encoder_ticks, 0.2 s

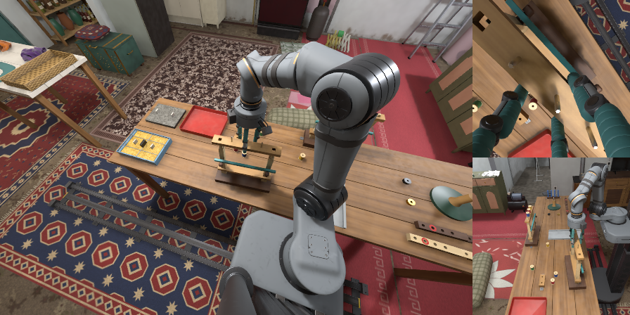R joints -7 -48 10 107 -20 74 -61, 391 275 318, -1 1 -100, -100 -9 1, 57. Torso joints 836. Base. Camera 4 190 854, 49 17 -86, 32 -95 0
1966,1504,2167,3263,1820,2888,1353,57,836,0,0,2048

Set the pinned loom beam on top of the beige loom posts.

1967,1499,2172,3281,1823,2863,1367,48,836,0,0,2048
